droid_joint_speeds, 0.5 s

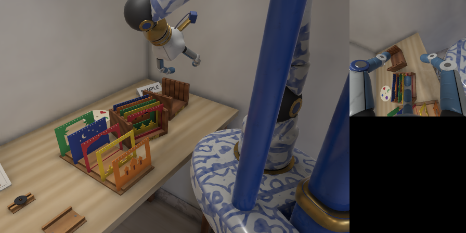R joints -103 0 -40 124 -43 87 -77, 317 135 1100, 46 -62 -63, -72 15 -67, 70, tips 0 -50 147, 34 20 147, -35 20 147. Torso joints 514. Base. Camera -406 488 1386, 78 -36 -51, -40 -91 4

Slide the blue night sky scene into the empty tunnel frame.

[-0.10, -0.40, -0.05, 0.09, -0.03, -0.34, 0.72, 0.69, 0.000, 0.022, -0.002, -0.011, -0.007, -0.002, 0.013, -0.007, -0.002, 0.001, 0.000, 0.000, 0.000]
